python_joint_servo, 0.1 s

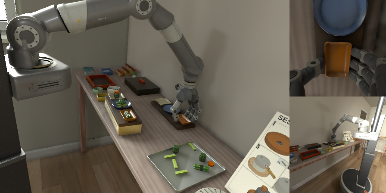R joints 28 65 9 71 -25 51 -8, 678 -261 43, 1 0 -100, 93 -37 1, 56, tips 0 -41 176, 30 38 178, 0 38 178, -30 38 178. Torso joints 913. Base. Camera -198 -781 580, 67 62 -40, 70 -70 9
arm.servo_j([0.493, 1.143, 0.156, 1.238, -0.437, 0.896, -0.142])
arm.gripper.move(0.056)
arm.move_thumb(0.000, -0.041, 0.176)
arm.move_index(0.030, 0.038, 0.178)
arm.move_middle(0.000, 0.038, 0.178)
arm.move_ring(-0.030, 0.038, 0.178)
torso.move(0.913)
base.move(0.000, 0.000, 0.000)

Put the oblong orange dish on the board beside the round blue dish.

arm.servo_j([0.491, 1.145, 0.154, 1.234, -0.440, 0.902, -0.143])
arm.gripper.move(0.045)
arm.move_thumb(0.000, -0.036, 0.175)
arm.move_index(0.030, 0.035, 0.178)
arm.move_middle(0.000, 0.036, 0.178)
arm.move_ring(-0.030, 0.036, 0.178)
